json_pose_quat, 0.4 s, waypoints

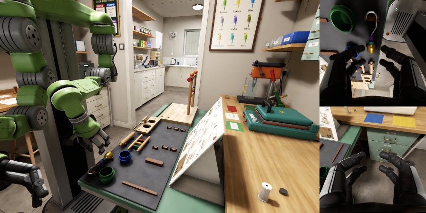R 470 -401 186, 77 28 -57, 34 -94 0, 30, tips 18 -23 147, 18 23 146, -18 22 146, -18 -22 147. L 326 -121 103, 2 34 -94, -99 -10 -6, 34, tips 18 25 147, 18 -25 146, -18 -25 147, -18 25 146. Base. Camera 775 -465 462, -42 85 -33, 89 45 3
{"right": {"position": [0.470, -0.401, 0.186], "rotation": [0.081, -0.874, -0.154, -0.455], "gripper": 0.030, "thumb": [0.018, -0.023, 0.147], "index": [0.018, 0.023, 0.146], "middle": [-0.018, 0.022, 0.146], "ring": [-0.018, -0.022, 0.147]}, "left": {"position": [0.326, -0.121, 0.103], "rotation": [0.138, -0.735, 0.655, 0.108], "gripper": 0.034, "thumb": [0.018, 0.025, 0.147], "index": [0.018, -0.025, 0.146], "middle": [-0.018, -0.025, 0.147], "ring": [-0.018, 0.025, 0.146]}, "base": [0.000, 0.000, 0.000]}

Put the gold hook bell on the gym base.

{"right": {"position": [0.471, -0.402, 0.186], "middle": [-0.018, 0.023, 0.146], "ring": [-0.018, -0.022, 0.146]}, "left": {"position": [0.329, -0.100, 0.040], "rotation": [0.139, -0.735, 0.655, 0.106]}}
